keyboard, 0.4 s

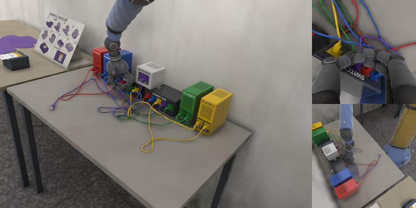R -118 626 1237, 19 97 17, -97 17 15, 0, tips 0 -9 159, 15 6 161, -15 9 161. Base. Camera 673, 5 50 87, 99 -11 0

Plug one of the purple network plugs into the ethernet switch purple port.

> d4 w5
